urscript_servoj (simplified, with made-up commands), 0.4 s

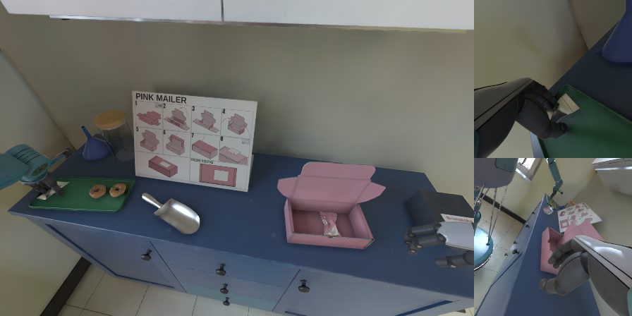R joints -7 77 6 109 113 -62 -64, 380 -357 920, 4 10 -99, 34 93 11, 36, tips 15 21 125, 21 72 125, 4 72 125. L joints 52 71 -65 62 44 -59 93, 443 702 819, 6 2 -100, -11 -99 -3, 41, tips 15 -18 124, 21 -75 125, 4 -73 125. Torso joints 302. Base. Head 10 44. Camera 151 14 1362, 71 13 -69, 18 -98 0
right: servoj([-0.1137, 1.3364, 0.0984, 1.9019, 1.9685, -1.0900, -1.1100])
right: rq_move(160)
right: set_thumb([0.015, 0.021, 0.125])
right: set_index([0.021, 0.072, 0.125])
right: set_middle([0.004, 0.072, 0.125])
left: servoj([0.9001, 1.2377, -1.1326, 1.0800, 0.7641, -1.0228, 1.6292])
left: rq_move(145)
left: set_thumb([0.015, -0.018, 0.124])
left: set_index([0.021, -0.075, 0.125])
left: set_middle([0.004, -0.073, 0.125])
set_torso([0.302])
set_base([0.000, 0.000, 0.0000])
set_head([0.1761, 0.7665])

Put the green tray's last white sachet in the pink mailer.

right: servoj([-0.1111, 1.3371, 0.0962, 1.9027, 1.9681, -1.0896, -1.1084])
right: set_thumb([0.015, 0.021, 0.124])
right: set_index([0.021, 0.073, 0.125])
left: servoj([0.9000, 1.2353, -1.1326, 1.0750, 0.7677, -1.0199, 1.6255])
left: rq_move(200)
left: set_thumb([0.015, -0.031, 0.124])
left: set_index([0.021, -0.065, 0.125])
left: set_middle([0.004, -0.062, 0.125])
